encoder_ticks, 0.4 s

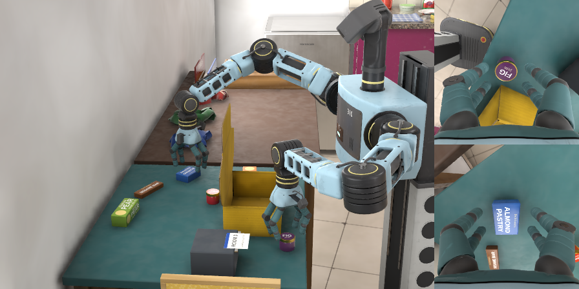R joints -61 137 34 78 121 -64 -119, 540 -356 49, 0 0 -100, -72 69 0, 77, tips 19 -47 131, 19 46 131, -19 46 131, -19 -46 131. L joints 90 57 -97 135 -95 85 92, 336 162 58, 0 0 -100, 97 25 0, 57, tips 19 36 131, 19 -36 131, -19 -36 131, -19 36 131. Torso joints 603. Base. Camera 718 1594 889, -13 -92 -37, -99 15 -3
1359,3603,2437,2937,3422,1324,689,77,19,-47,131,19,46,131,-19,46,131,-19,-46,131,3072,2701,945,3584,965,3018,3100,57,19,36,131,19,-36,131,-19,-36,131,-19,36,131,603,0,0,2048

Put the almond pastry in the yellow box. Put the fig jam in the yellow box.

1334,3604,2437,2936,3415,1352,686,77,19,-47,131,19,47,131,-19,47,131,-19,-47,131,3053,2706,930,3586,936,3003,3100,57,19,36,131,19,-36,131,-19,-36,131,-19,36,131,603,0,0,2048
